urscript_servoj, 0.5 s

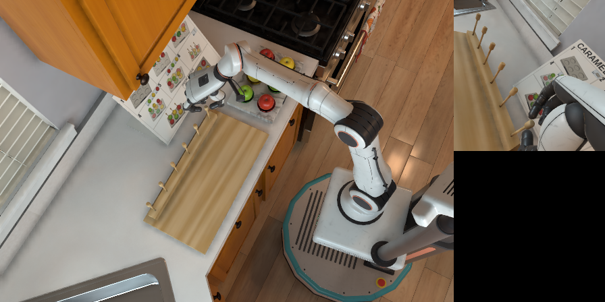R joints 19 16 87 16 66 -80, 681 -91 106, 0 1 -100, 87 49 1, 12, tips 24 43 154, 25 91 157, 9 61 106, -14 57 94, -31 56 85. Torso joints 408. Base. Camera 274 475 1460, 19 -30 -93, -93 -35 -8
servoj([0.3324, 0.2720, 1.5102, 0.2721, 1.1453, -1.3938])
rq_move(233)
set_thumb([0.024, 0.043, 0.154])
set_index([0.025, 0.091, 0.157])
set_middle([0.009, 0.061, 0.106])
set_ring([-0.014, 0.057, 0.094])
set_little([-0.031, 0.056, 0.085])
set_torso([0.408])
set_base([0.000, 0.000, 0.0000])

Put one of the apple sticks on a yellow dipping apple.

servoj([0.3324, 0.2720, 1.5151, 0.2751, 1.1400, -1.3953])
rq_move(250)
set_thumb([0.024, 0.048, 0.154])
set_index([0.025, 0.083, 0.157])
set_middle([0.009, 0.062, 0.106])
set_little([-0.030, 0.055, 0.085])
